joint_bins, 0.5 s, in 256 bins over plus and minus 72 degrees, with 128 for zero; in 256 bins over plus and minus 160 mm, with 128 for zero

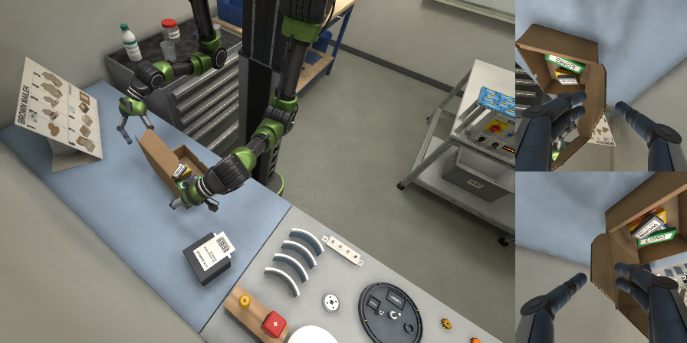R joints -4 -19 127 -11 -52 -113, 491 -152 1034, 49 46 -74, -70 71 -2, 38, tips 0 -29 146, 12 27 147, -12 27 147. L joints 9 3 107 39 -68 -172, 550 138 1033, 5 -67 -74, 100 5 2, 40, tips 0 28 145, 12 -28 146, -12 -29 146. Torso joints 750. Base. Camera 731 521 1711, -49 -29 -82, -59 80 7

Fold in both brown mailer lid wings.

128 128 128 128 128 128 39 128 134 128 128 122 128 128 123 128 128 128 128 128 128 128 48 128 122 128 128 132 128 128 132 128 128 128 128 128
